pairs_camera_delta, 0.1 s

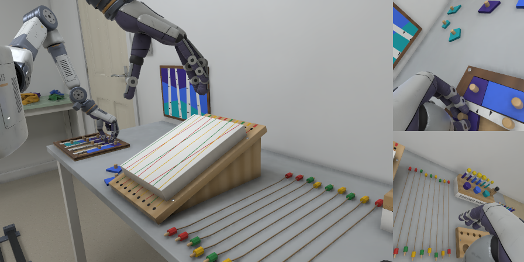R -52 -70 511, 5 96 27, 97 -11 22, 96, tips 15 -12 123, 21 106 124, 4 106 125, -13 107 122, -28 104 102. L -380 35 1332, 6 96 28, -99 8 -7, 7, tips 15 -34 125, 24 -54 125, 6 -56 125, -9 -40 64, -22 -39 57. Base. Camera 397, -5 -96 -27

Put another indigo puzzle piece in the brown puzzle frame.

R: position x=+0 y=+0 z=+0 | L: rotation rx=+0.0 ry=+0.0 rz=+0.0 grip=+7 thumb thumb_x=+0 thumb_y=+5 thumb_z=+0 index index_x=+0 index_y=-5 index_z=+0 middle middle_x=+0 middle_y=-5 middle_z=+0 ring ring_x=+0 ring_y=+0 ring_z=+0 little little_x=+0 little_y=+0 little_z=+0 | base forward=+0 left=+0 turn_left=+0.0
